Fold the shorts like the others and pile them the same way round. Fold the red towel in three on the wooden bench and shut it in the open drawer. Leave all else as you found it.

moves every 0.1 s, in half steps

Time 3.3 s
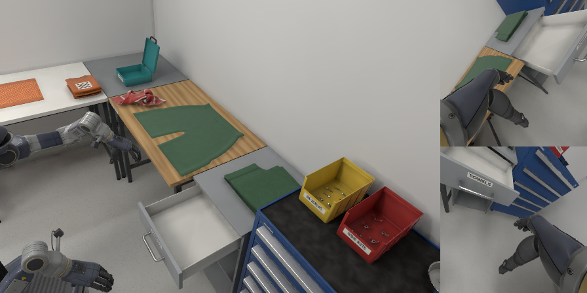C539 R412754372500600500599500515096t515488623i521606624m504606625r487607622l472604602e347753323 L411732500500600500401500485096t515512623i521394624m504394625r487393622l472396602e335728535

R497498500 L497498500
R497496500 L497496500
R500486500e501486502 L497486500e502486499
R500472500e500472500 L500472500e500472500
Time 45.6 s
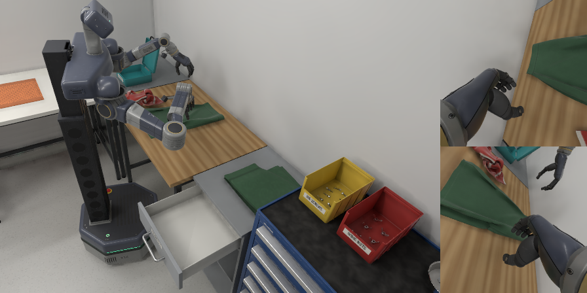C539 R472721589520598504479500598057t515511624i521583626m504583625r487584622l472586609e468680485 L459711685503599517402500520051t515486625i521420625m504420626r487420621l472418610e364696686

R516498466500510500500e487496472 L545496470500508500500 B495500522
R519498466500508500500e487498475 L547498469502510499500 B495500523
R519500466500508500500e486498470 L548500470500510497500 B494500523
R519500466502510499500e484500472 L550498469499510498500 B494501524
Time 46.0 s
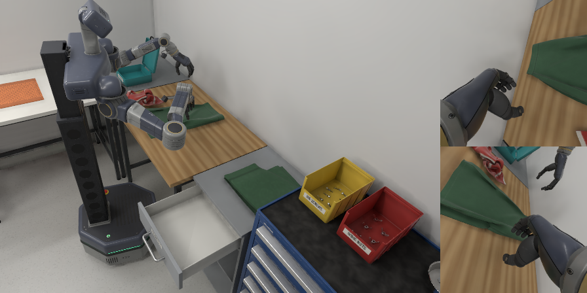C539 R472721589520598504479500598057t515511624i521583626m504583625r487584622l472586609e468679485 L459711685503598517402500520051t515486625i521420625m504420626r487420621l472418610e363694687

R517500467499510498500 L550498469500510500500 B494501524
R517498467499510498500 L548498470502510499500 B495500524
R519498466500510500500 L548498470500508500500 B495500524
R517500465500508500500 L550498469500508500500 B495500524
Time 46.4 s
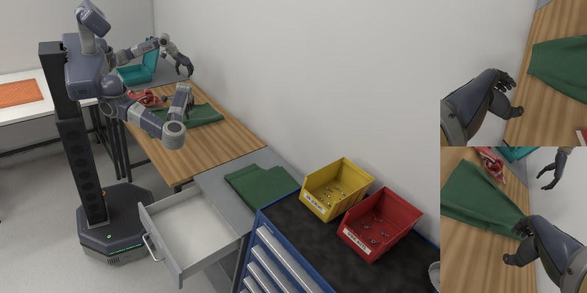C539 R472721590521598504480500598057t515511624i521583626m504583625r487584622l472586609e468679485 L459711686503599517402500519051t515486625i521420625m504420626r487420621l472418610e362692687

R516500466500508500500 L548498470502508499500 B494500523
R516498469500510500500 L545498473502510499500 B494500522
R516498469500508500500 L542498473500510500500 B495501521
R515500472500508500500 L541498474499508498500e538488499 B496501521
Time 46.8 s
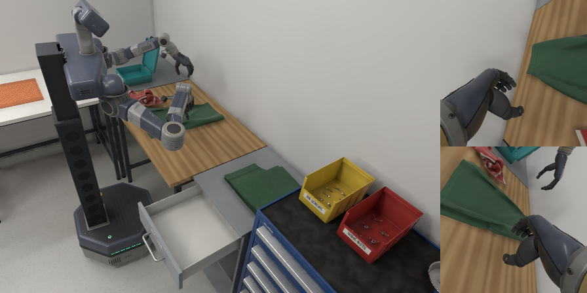C539 R472721589521598504479500598057t515511624i521583626m504583625r487584622l472586609e467680485 L458710685503598517402499520051t515486625i521420625m504420626r487420621l472418610e361690686

R515500474500508500500e488496479 L540500477499506498500 B496500520
R514500476500508500500e488496479 L539498478500506500500 B496500518
R512498474500506500500e488500479 L535498476502506499500 B496500516
R510498478500506500500e490500482 L529498478502506499500 B496500515
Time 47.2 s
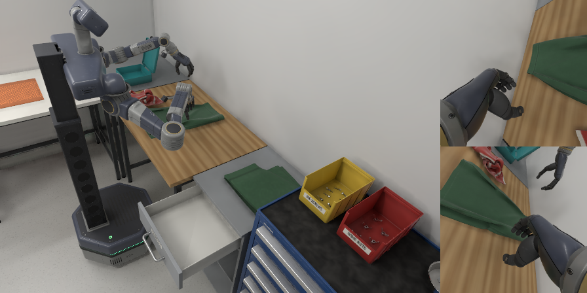C539 R472721590520598505479500598057t515511624i521583626m504583625r487584622l472586609e467680486 L459711686503598517402500519051t515486625i521420625m504420626r487420621l472418610e360688685

R509498482 L524498482500506500500 B497500514
R507500484500504500500 L523498486500506500500 B497500512
R507500486500504500500 L519500489 B498500510
R505500488500504500500 L515500490499502498500 B498500508
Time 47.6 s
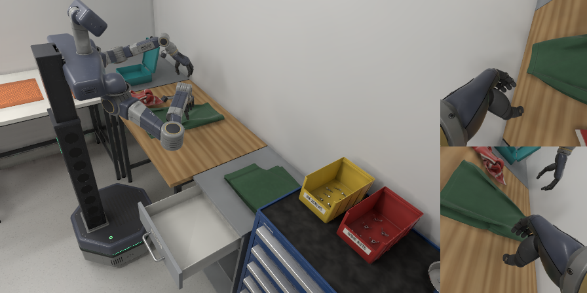C539 R472721590520598505479500598057t515511624i521583626m504583625r487584622l472586609e466681486 L458711686503598517402500519051t515486625i521420625m504420626r487420621l472418610e359687684

R504498492 L511498491 B499500506
R502498493500502500500 L506498495500502500500 B499500504
L503498497
hold
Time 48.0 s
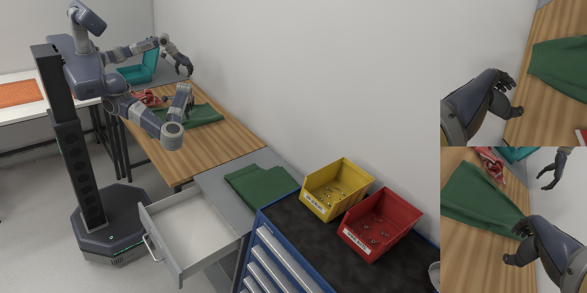C539 R472721590520598505479500598057t515511624i521583626m504583625r487584622l472586609e466681486 L458711686503599517402500519051t515486625i521420625m504420626r487420621l472418610e359687683

hold
L496502495500502500500
L481514477500512503500t500501500i500499500m500499500r500499500l500499500
L464526457501522507500t500502500i500498500r500498500
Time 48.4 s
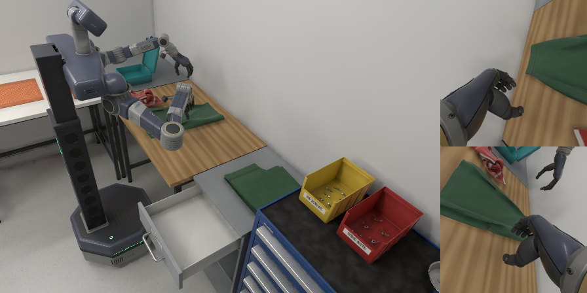C539 R472721590520598505479500598057t515511624i521583626m504583625r487584622l472586609e466681486 L457712684503599516403499523051t515486625i521420625m504420626r487419621l472417610e358688683

L461532450501528507500
L461534450499530508500m500499500l501499500
L463534453499528508500
L466534456499528508500t501501500i500499500m500499500r500499500l500499500e487514497
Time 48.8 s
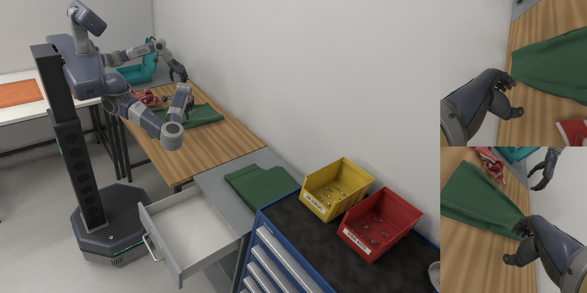C539 R472721590520598505479500598057t515511624i521583626m504583625r487584622l472586609e466681486 L449719673501599517410493542054t514488625i521419625m504418626r487418621l473416610e354693682

L467534457499530508500m500499500e490510498
L468532459499528508500t500502500i500498500m500498500r500499500l500499500
L471532462499528508500i500499500m500499500
L472532463501528510500i500499500m500499500r500499500l500498500
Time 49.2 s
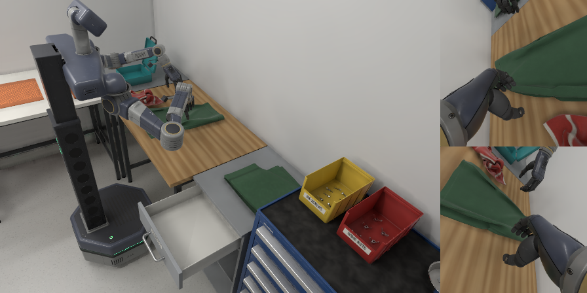C539 R472721590520598505479500598057t515511624i521583626m504583625r487584622l472586609e466681486 L443726665498599516420489559057t515489625i521417625m504417626r487417621l472415610e352696681

L474532469501528510500
L477532470499530508500t500501500i500499500m500499500r500498500
L478532474499528508500
L481532477499528508500t500502500i500498500m500498500l500499500
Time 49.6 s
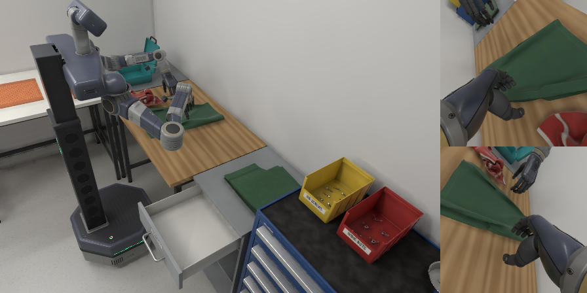C539 R472721590520598505479500598057t515511624i521583626m504583625r487584622l472586609e466681486 L437734658495598518438483576059t515490625i521416625m504416625r487415621l472413610e352699680

L485532482499528508500i500499500
L486532483501528507500i500499500r501499500e514500498
L488530486501528507500i500499500e517496499
L491530492501526507500r500499500
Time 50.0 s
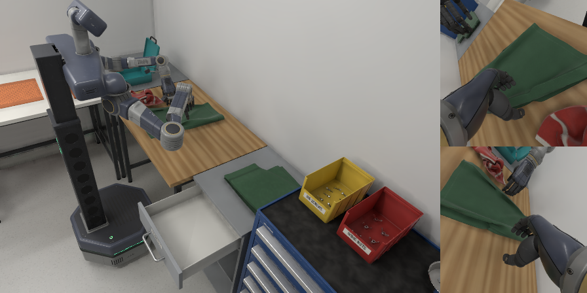C539 R472721590520598505479500598057t515511624i521583626m504583625r487584622l472586609e466681486 L435741655493598519454480587061t515491625i521415625m504415625r488415621l472412610e355700679

L492534494499516506500
L493536495
L493536498
L493534498
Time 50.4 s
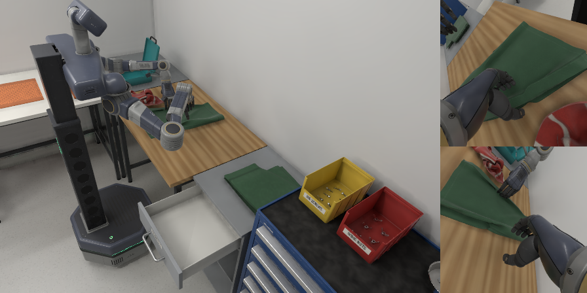C539 R472721590520598505479500598057t515511624i521583626m504583625r487584622l472586609e466681486 L433749654492598519464479591062t515492625i521415625m504415625r487414621l472412610e356702678

L495526497
L497518500
L497508503
L495502504
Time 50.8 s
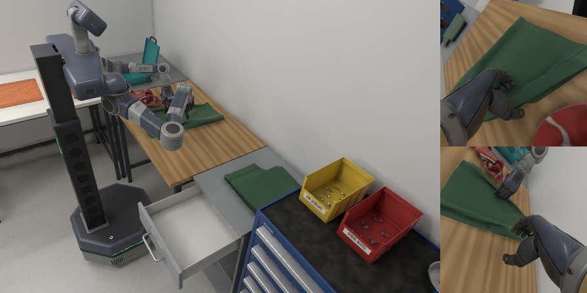C539 R472721590520598505479500598057t515511624i521583626m504583625r487584622l472586609e466681486 L433754654492598519463479591062t515492625i521415625m504415625r487414621l472412610e355705676

L492500509
L490500516
L487498522
L485498526e490492506
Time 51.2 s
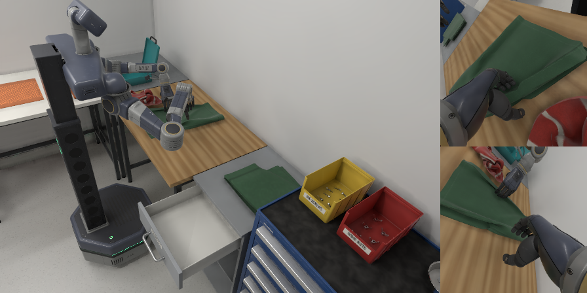C539 R472721590520598505479500598057t515511624i521583626m504583625r487584622l472586609e466681486 L431754657492598519463479591062t515492625i521415625m504415625r487414621l472412610e353705677

L485500528e488490507
L484500531
L483498533
L481498534
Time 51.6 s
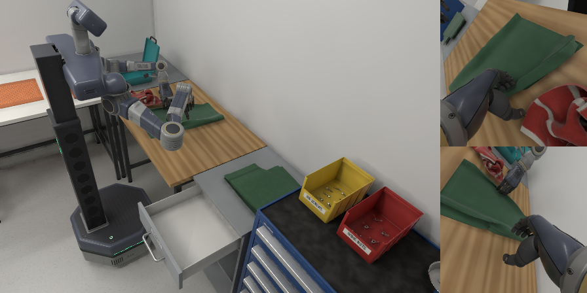C539 R472721590520598505479500598057t515511624i521583626m504583625r487584622l472586609e466681486 L428754664492598519463479591062t515492625i521415625m504414625r487414621l472412610e349703678

L481500534
L484500534
L486498533
L487498529
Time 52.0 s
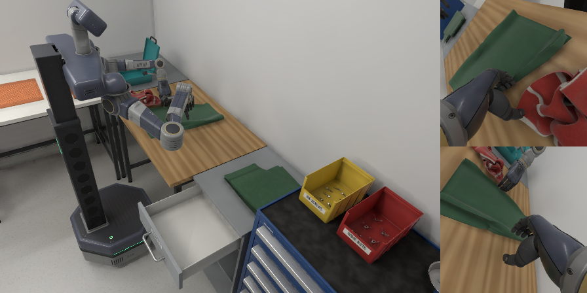C539 R472721590520598505479500598057t515511624i521583626m504583625r487584622l472586609e466681486 L424754672492598519463479591062t515492625i521414625m504414625r487414621l472412610e347703678

L491500526
L492500525
L494498521
L497496515
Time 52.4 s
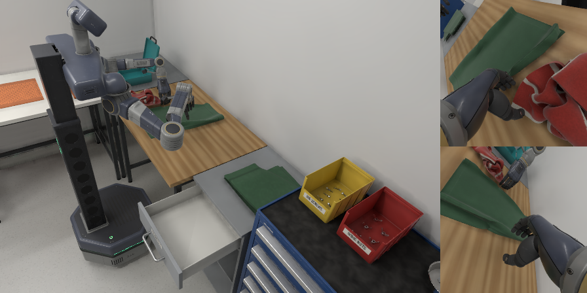C539 R472721590520598505479500598057t515511624i521583626m504583625r487584622l472586609e466681486 L423754677492598519463479591062t515492625i521414625m504414626r487414621l472412610e346702679

L502490512
L505482509
L506472510e511478509
L508466509e512474511
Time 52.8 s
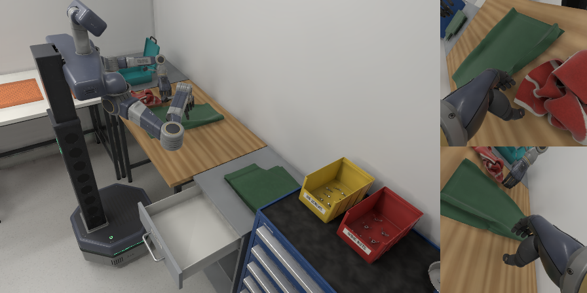C539 R472721590520598505479500598057t515511624i521583626m504583625r487584622l472586609e466681486 L424750680492598519463479591062t515492625i521414625m504414626r487414621l472412610e347700680

L511464509
L513464510t500499500i500501500
L515468511501496494500t500500499
L518474509500490487500t500499500r500501500
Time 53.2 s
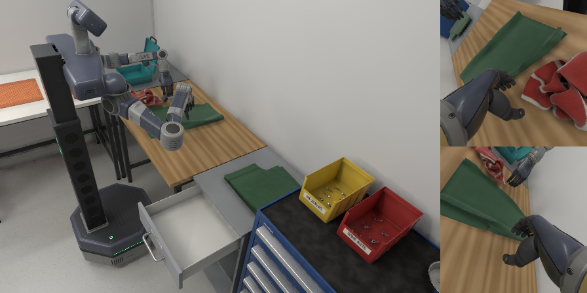C539 R472721590520598505479500598057t515511624i521583626m504583625r487584622l472586609e466681486 L427743682493598519462480590061t515491624i521415625m504414626r487414621l472412610e350696681

L522476508500488484500t500501500
L527476504500488484500t500500501m500501500l500501500
L531478500501488486500t500499500
L534478497500488487500t500499500
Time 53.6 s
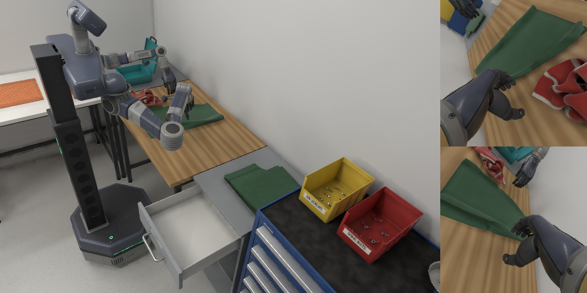C539 R472721590520598505479500598057t515511624i521583626m504583625r487584622l472586609e466681486 L433738684502598519452484586061t515491625i521415625m504415626r487415621l472413610e350696681

L539478496498488486500t500495500i500503500m500501500
L544480497500488484500t500501500i500501500r500501500
L547482494501488486500t500501500e518496500
L550482492501488486500t500501500l500501500e521494500
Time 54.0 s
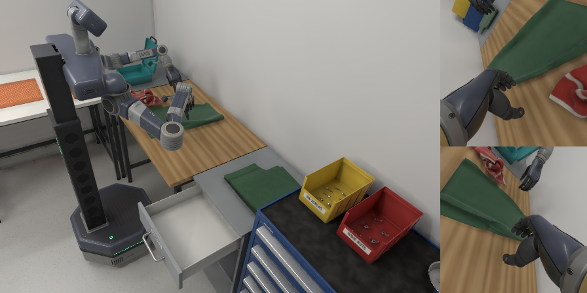C539 R472721590520598505479500598057t515511624i521583626m504583625r487584622l472586609e466681486 L442734683510598519444490582058t515489625i521417625m504416626r487415621l472413610e353696681

L555482491500488484500
L556482489500488484500i500501500r500501500
L561486488500488484500t500496500i500503500m500502500
L565486487500488484500t500501500i500501500m500501500
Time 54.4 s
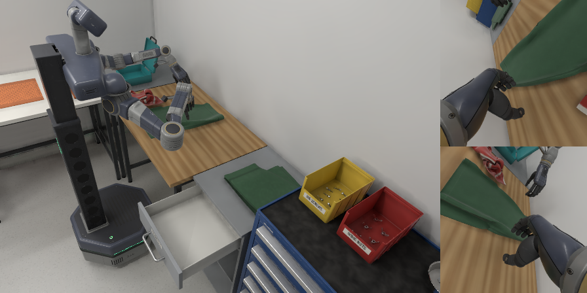C539 R472721590520598505479500598057t515511624i521583626m504583625r487584622l472586609e466681486 L457731681520596520435497576058t515489625i521417625m504416626r487416621l472414610e359696680

L568488485501488486500t500496500i500502500m500502500
L565490485500488487500t500501500i500499500m500500499
L541492489
L512496495m500499500
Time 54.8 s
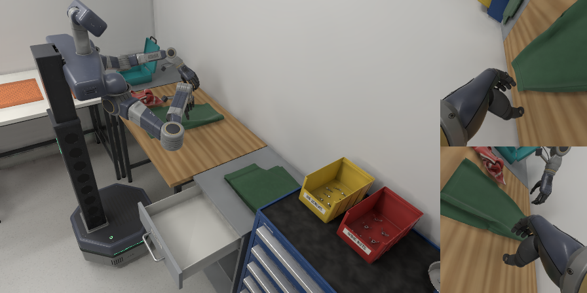C539 R472721590520598505479500598057t515511624i521583626m504583625r487584622l472586609e466681486 L470729678525594522429503571056t515488625i521418625m504417625r487416621l472414610e366696678

L497498500500500497500
hold
R500500500t500501500r500499500l500498500 L499500498i500501500r500501500l500501500
R511506509502498499500t500505500i500498500m500499500 L504504499t500495500i500503500m500501500e506494501
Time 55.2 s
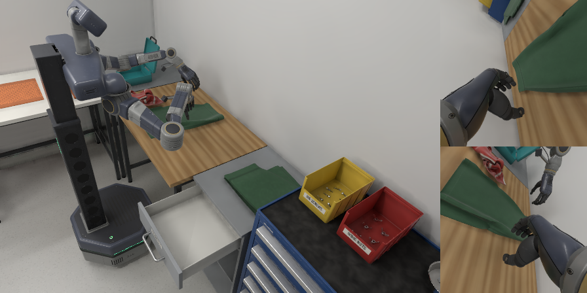C539 R472721590520598505479500598057t515511624i521583626m504583625r487584622l472586609e466681486 L470729678526594522429504571057t515489625i521417625m504417625r487416621l472414610e366697678

R521512522502496499500t500502500m500498500r500498500l500498500 L510508499t500498500i500502500m500503500r500502500l500502500
R529516528503496497500t500505500i500497500 L516510500500502497500t500494500i500503500m500502500
R531518531503496497500t499500500m500498500r500498500l500499500 L517512499t500500499i500501500m500503500r500502500l500502500
R533520533503494497500t500503500i500498500m500499500r500498500l500499500 L516514497t500497500i500502500m500501500r500502500
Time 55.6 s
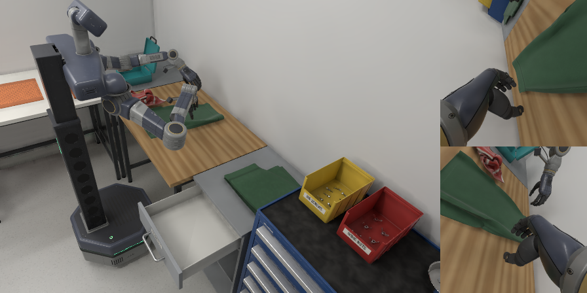C539 R478724596521598507476498597050t515515624i521580626m504581625r487582622l472583609e469684491 L474731678528594521430504571050t515484625i521420625m504419625r487418621l472417610e369696677

R535520536505494496500t500499500i500499500r500498500l500498500e514510535 L517514499499502498500t500501500i500501500r500502500l500502500
R538520536505494496500t500504500i500497500m500499500r500498500 L520516499m500502500
R539522538505494496500t500501500i500498500m500497500r500498500l500498500 L520516499500502497500t500501500m500501500r500502500l500502500
R542524541505494496500t500504500i500497500m500499500 L522518498500504497500t500495500i500502500m500501500
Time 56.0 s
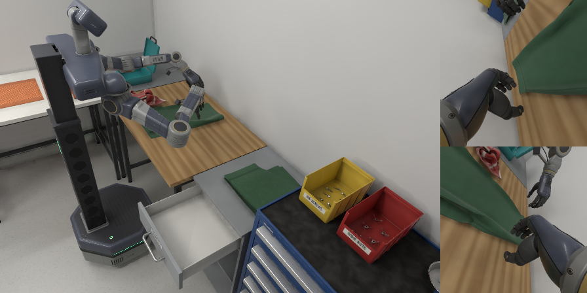C539 R487729604523597511472496596046t515517624i521578626m504580625r487579622l472581609e471687498 L478735678529594521431505572049t515485625i521421625m504421625r487420622l472419610e373697675

R543524542503494495500t499500500i500499500m500497500r500498500l500498500 L522518498t500498500m500503500r500503500
R542524543503494495500t500503500i500497500m500499500 L523516499500502497500t500494499i500504499r500502500l500501500
R544524544505492496500t500500499i500499500m500497500r500498500l500498500e510512552 L523516499500502497500t500499500i500502500m500503500r500502500l500502500
R544524544505492496500t501500500e507512552 L522518498499502498500t500496500i500502500m500501500
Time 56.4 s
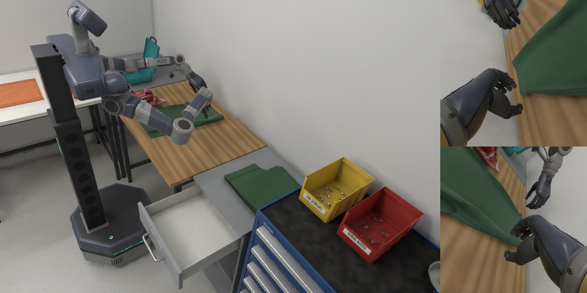C539 R497735614525596514466495594042t515519624i521575626m504577625r487577622l472579609e473690509 L484739678531593520433506574041t515480624i521425625m504424625r487423622l472421610e378697672

R544524544506494495500t500501500i500499500m500497500r500498500l500498500e505514553 L522518498499502498500t500501500i500499500r500502500l500502500
R543524542506494495500t500504500i500497499m499500500r500498500 L523518499500502497500t500496500i500502500m500502500
R542522541505494496500t500502500i500498500m500498500r500497500l500498500 L523516499500502497500t500501500i500499500m500501500r500502500l500502500
R542522541503494495500t500504500i500497500r500498500 L520516499500502497500t500496500i500502500
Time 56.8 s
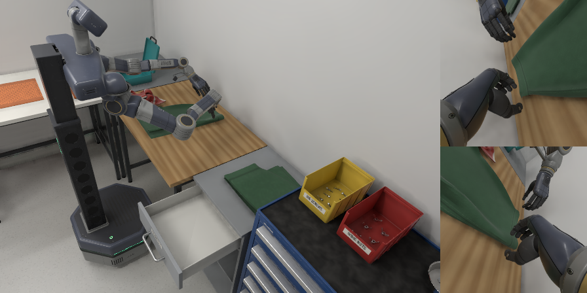C539 R507741623526595519462492592038t515521624i521573625m504575625r487575622l472577609e474693521 L489743678532593518434508575038t515478624i521425625m504425625r487425622l472423610e384697668

R540522539503494495500t500499500i500500501 L520514499500502497500t500501500m500502500r500501500
R538522539505494496500t500499500i501500500m500499500 L520514499500502497500r500501500l501501500
R536520537505494496500i500501500 L519514497499502498500
R535520533505494496500 L516514497499502498500
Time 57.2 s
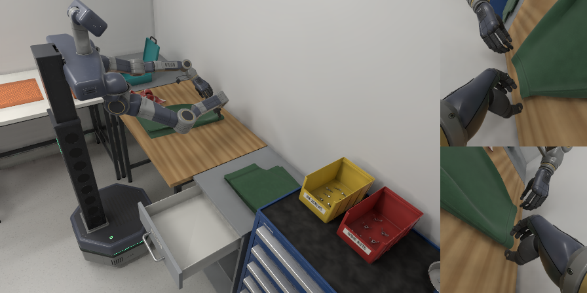C539 R515745631527594522457491590037t515521624i521573626m504573625r487574622l472576609e473695535 L494746678534592518435509576037t515479624i521427625m504427625r488426622l472424610e391695664

R533516530505494496500 L516512497500502497500
R529514528502496496500 L513510497
R522512523502498496500 L510508497502502499500
R510506512 L503504497
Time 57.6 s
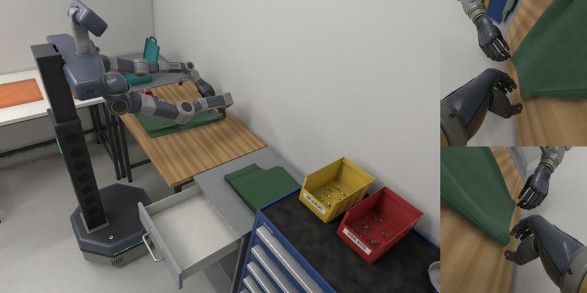C539 R523750639529592526454490588038t515521624i521573626m504573625r487574622l472576609e470692551 L498750678535592517437510577037t515479624i521427625m504427625r488426622l473424610e398692659

R501500502
hold
hold
R496498498500500500500
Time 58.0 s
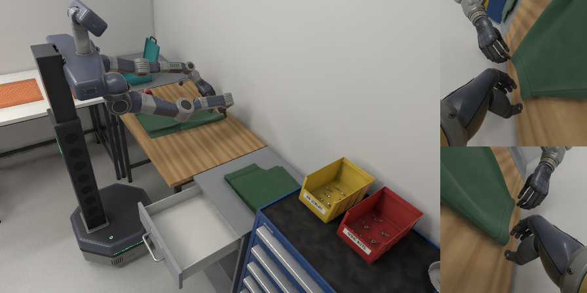C539 R524750639529592526454490588038t515521624i521573626m504573625r487574622l472576609e469692552 L498750678535592517437510577037t515479624i521427625m504427625r488426622l473424610e398692658

hold
R495502497502498499500 L495504497
R493512495502498496500 L493512495500500497500
R492518494503500495500 L492518494503500495500
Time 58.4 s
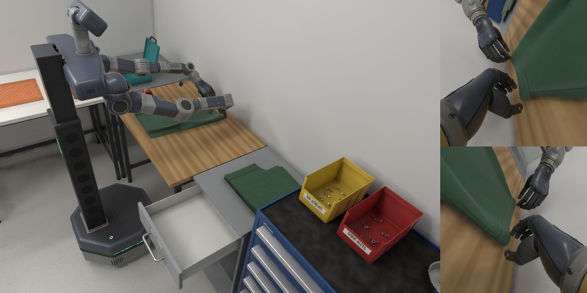C539 R524751639530592527453490587038t515521624i521573626m504573625r487574622l472576609e469693552 L498752678536592517437510577037t515479624i521427625m504427625r488426622l473424610e398692658

R493518495 L491518495503500495500
R493518495503500497500 L491516495502500496500
R493516498503500495500 L495514497502500496500
R493514495 L493514498502500496500
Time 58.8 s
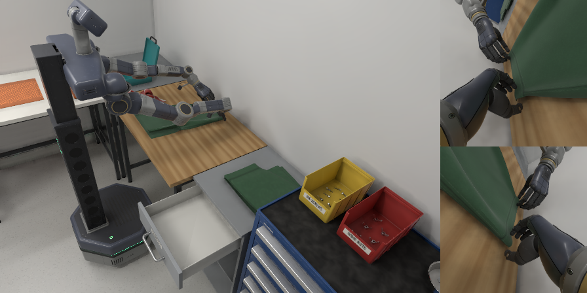C539 R523756639533590529453489587038t515521624i521573626m504573625r487574622l472576609e468697550 L498756678539590519437511577037t515479624i521427625m504427625r488426622l473424610e395697659

R493510495502500499500 L493510495502500496500
R496506495502500499500 L495506497
R496506498 L495506497502502499500
R496504498502500499500t500502500i500498500r500494500l500493500 Lt500498500r500506500l500506500
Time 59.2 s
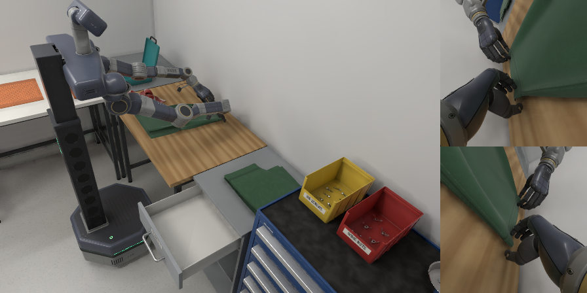C539 R523757639534589530452489587038t515521624i521573626m504573625r487574622l472576609e468698549 L498757677541589520438511578037t515479624i521427625m504427625r488426622l473424610e394699659

R496504498t501508499i500495499m500498500 L496506495t501492499i500503500m500502500
R496504501503498500500t502516497i500491498m500496499r500495500 L498504494497500500500t501484497i500508499m500505499
Rt503526492i500485496m500493498r500497500l501498500 L498504494t503473492i500514497m500508498r500502500
R496502501503498503500t503523493i500486497m500493498r500497500l501498500 L497504497499502498500t502477492i500514497m500508498r500502500l500503500
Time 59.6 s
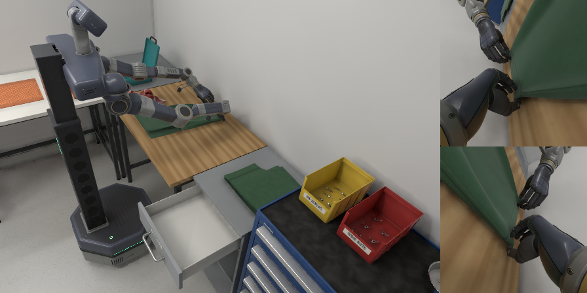C539 R523758639534589531452488587017t516535621i521566624m504569624r487568622l472569609e468698549 L498757677542589518438513578017t516464621i520431624m504432624r488432622l473430610e395699658

R496500498503498503500m500494499r500496500l500497500 L496504498499502498500t501486495m500506498r500504500l500504500
R494500499503498500500t501508498i500491498m500495499r500496500l500496500 L495504497499502498500t501494498i500511497m500505499r500505500l500505500
R494500499503498500500t500505499i500491498m500495500r500496500l500495500 L495502497499502498500t500499501i500509498m500504500l500504500
R496500501r500496500l500495500 L496504498497502500500t500498500i500509498m500504500r500503500l500503499
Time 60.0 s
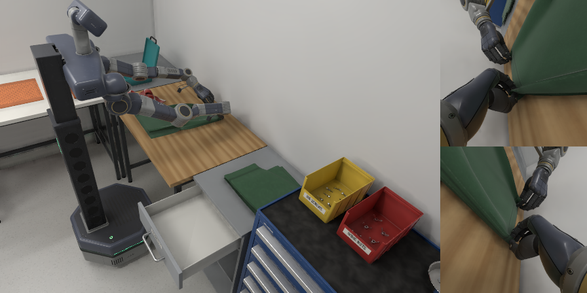C539 R523758640532588534451485586001t517546618i521561624m504563623r487563622l472566609e467698551 L499757676544588517440515578000t517452617i520437624m504438623r488437622l473434610e396698657

R496500501504498502500t500503499m500497500r500496500l500496500 L496504498497502500500i500509498r500503500l500503500
R494500499505498503500t500505499i499492498m500496500r500496500l500496500 L495502497497502497500t501495498i500511497m500504499r500503500l500503500
R494500499504498502500t500503500m500497500 Lt501495499i500510498r500503500
R494500502501498502500t501510497i499489497m500495499r500498500 L495502494499502498500t501489495i500513496m501506498l500502500
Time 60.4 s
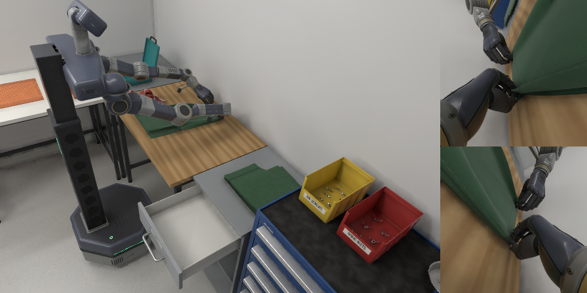C539 R522758640530588537450482585000t516545620i520559624m504560624r487558622l472560609e467698552 L499757676546588514441518579000t517453619i520438624m504440624r488441622l473439609e397697656

Rr500498500l500498500 Lt501488495i500514496r500502500
R494498502t502514494i500487496m501494498r500498500l500498500 L498502494t502483491i500517493m500508497r500502500l500502500
R496498501t502513494r500498500l500498500 L498502491
R494498502t503520490i500483493m501492497r500498500l500498500 Lt503479488i499520492m500509496l500502500
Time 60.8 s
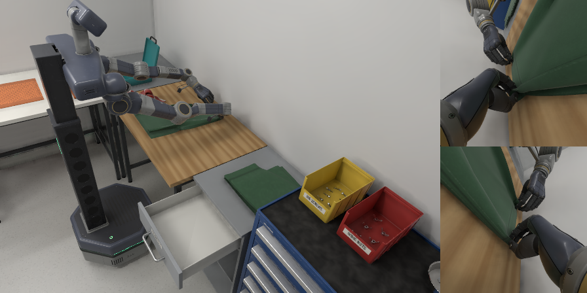C539 R522758641529588537450481584000t516545621i520558625m504560625r487556622l472558609e466697554 L499757676547588513442519579000t517453619i521439625m504441624r488443622l472440609e398697656

Rm500491497r500498500 L496502493t503478488i499521492r500501500
R494500502t503526485i499480491m500490495 Lt503477487m501510496
Rt503527484i499478490m500489495r500499500l500499500 L499502493i499522491r500501500l500501500
R496498501t504528484r500499500 Lt503476487m501511496r500502500l500502500
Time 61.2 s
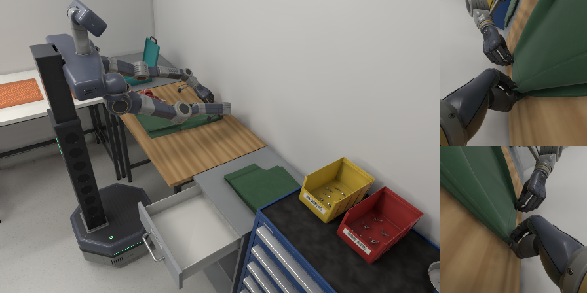C539 R522758642529588537450481584000t515545620i519559625m504559625r487554622l472556609e466697554 L499757675546588513442519579000t517452619i521438625m504441624r488444622l472442609e398696655

Rm501489495 Li499523491
Ri503477490m501489495r500499500l501499500 Lt504476486
Rm501488495r500499500 Li499525490m500512495r500501500l500501500
Rt505528484i502476490l500499500 Lt502475485r500502500l500502500
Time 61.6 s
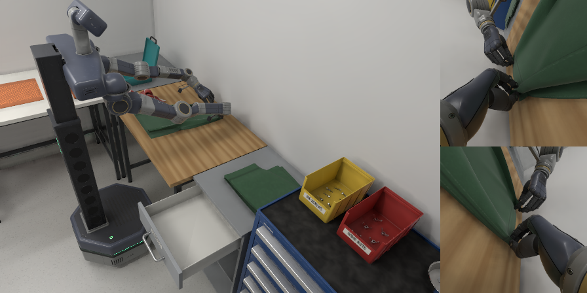C539 R522758642530588537450481584000t516546620i520559625m504558625r487553622l473555609e466697554 L500756675547587513442519579000t519452620i527441625m504442625r488446622l472444609e399696655

Rr500499500l500499500
Ri498475489m501490495r500499500l500499500 Lt501474484i491520491m501512494r500502500
Rt502527483r500498500l500498500 Lt500473484l500501500
Rt504526484i496474489m500497499
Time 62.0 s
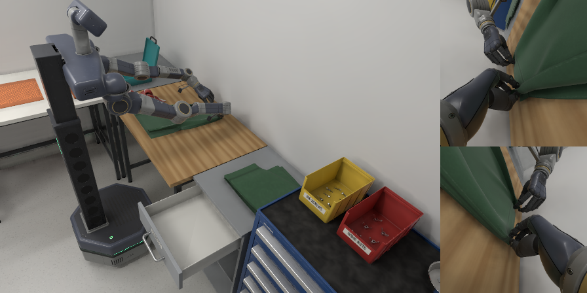C539 R522757642530588537450481584000t516549620i523559626m505549621r487552622l472554609e466697555 L500756675547587513442520579000t520452620i529442625m503444625r488448622l472446609e399696655

L492508494i491521491m501511495
L498504488
R496500498i499473488m501496498r500499500l500499500 L500502484
Rt506527483 L500500484m501512494r500501500l500501500
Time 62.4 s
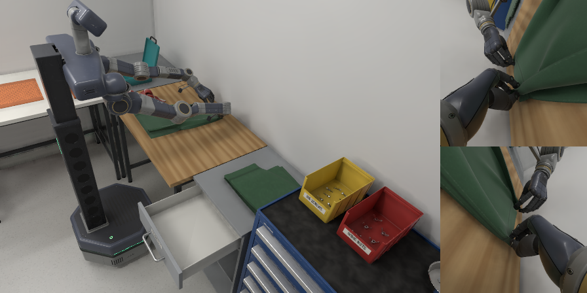C539 R522758642529588537450481584000t515549620i520559626m504549622r487550622l472552609e466697554 L501756673547588513442519579000t519451620i530444625m503444625r488448622l472446609e398697656

Ri499473488 L498498486t501473484
L498498488
L498496491500498503500t501477487i490517493m502510495
L496494493498494504500t499491496i490510496m502505498r500497500l500496500
